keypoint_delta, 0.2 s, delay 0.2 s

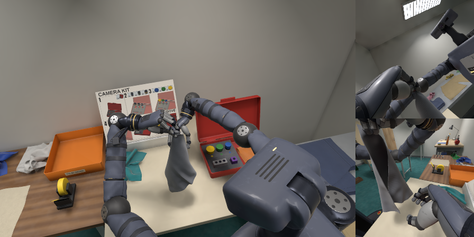R -32 755 693, 20 77 -61, -95 0 -31, 37, tips 15 21 124, 21 73 125, 4 73 125, -13 74 122, -28 76 110. L -48 570 591, 81 57 -14, -57 82 10, 0, tips 15 -59 119, 22 -45 124, 6 -52 127, -13 -47 122, -28 -49 109. Base. Camera 977, -4 64 76, 100 7 0

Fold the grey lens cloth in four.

R500501499497499499506499501t500500500i500500500m500500500r500500500l500500500 L501500500500500501500500501t504482489i497516491m499513493r500499500l500500500 B500500500
